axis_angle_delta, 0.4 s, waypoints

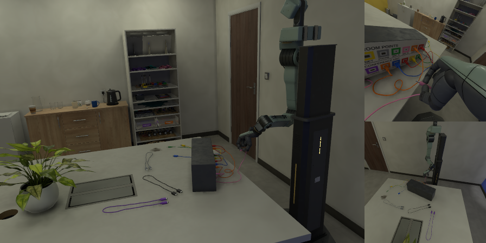R 146 337 882, -1 28 -96, 100 2 0, 0, tips 22 44 129, 26 65 131, 8 54 76, -13 52 68. Base. Camera -1240 1452 1574, 87 -42 -26, -45 -89 -5

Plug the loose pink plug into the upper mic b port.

position: 5.1 3.2 0.2; rotation: 0.13 0.03 -0.99 24.9; thumb: 0.1 1.1 -0.5; index: 0.1 -1.4 -1.1; middle: 0.0 0.0 0.0; ring: 0.0 0.0 0.0
base: 0.0 0.0 0.0
